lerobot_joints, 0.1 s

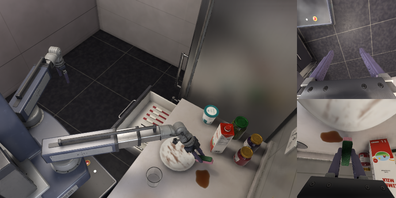R joints 35 87 80 -28 -59 46, 560 -644 247, 19 -63 -75, 96 29 0, 26. L joints 34 2 16 0 -90 -34, 396 404 189, 0 0 -100, 0 100 0, 80. Torso joints 590. Camera -44 -745 1422, 47 39 -79, 68 -73 5
{"right_j1.pos": 34.9, "right_j2.pos": 86.6, "right_j3.pos": 79.5, "right_j4.pos": -28.3, "right_j5.pos": -58.7, "right_j6.pos": 46.4, "right_grip.pos": 32, "left_j1.pos": 34.0, "left_j2.pos": 2.4, "left_j3.pos": 15.6, "left_j4.pos": 0.0, "left_j5.pos": -90.0, "left_j6.pos": -34.0, "left_grip.pos": 100, "t1.pos": 590.2}

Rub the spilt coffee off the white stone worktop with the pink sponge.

{"right_j1.pos": 38.0, "right_j2.pos": 105.6, "right_j3.pos": 98.5, "right_j4.pos": -22.8, "right_j5.pos": -64.4, "right_j6.pos": 44.5, "right_grip.pos": 21, "left_j1.pos": 34.0, "left_j2.pos": 2.4, "left_j3.pos": 15.5, "left_j4.pos": -0.1, "left_j5.pos": -90.0, "left_j6.pos": -34.0, "left_grip.pos": 100, "t1.pos": 590.2}
